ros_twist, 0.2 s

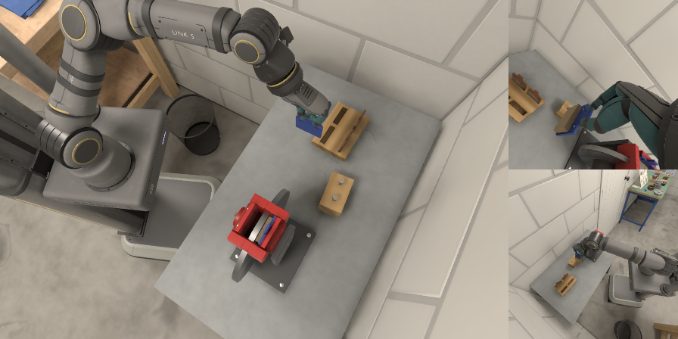R 586 78 298, 1 2 -100, 90 -43 0, 7, tips 13 24 105, 14 50 106, 5 38 53. Base. Camera 554 -234 846, -12 33 -94, 99 12 -9

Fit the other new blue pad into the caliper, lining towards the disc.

twist: {linear: {x: -0.068, y: -0.129, z: 0.061}, angular: {x: 0.39, y: -0.29, z: -1.09}}
gripper: {position: 0.000}
thumb: {thumb_x: 0.000, thumb_y: 0.000, thumb_z: 0.000}
index: {index_x: 0.000, index_y: 0.000, index_z: 0.000}
middle: {middle_x: 0.000, middle_y: 0.000, middle_z: 0.000}
cmd_vel: {linear: {x: 0.000, y: 0.000}, angular: {z: 0.00}}
